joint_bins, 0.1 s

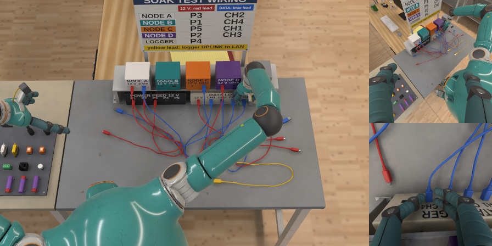R joints 66 112 -86 81 121 -58 -90, 336 -672 916, 12 1 -99, 40 92 5, 15, tips 0 -18 145, 12 14 147, -12 13 147. L joints 130 59 -37 96 -54 96 -71, 296 28 1414, 19 -60 -78, -95 -30 0, 126, tips 0 75 145, 12 -74 147, -12 -74 147. Torso joints 467. Base. Camera -440 -32 2433, 45 -22 -86, -46 -89 -2

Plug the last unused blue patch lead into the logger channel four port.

129 134 131 131 127 123 132 52 128 128 128 128 128 128 128 128 128 128 128 128 128 128 128 128 255 128 128 128 128 128 128 128 128 128 128 128 128 128
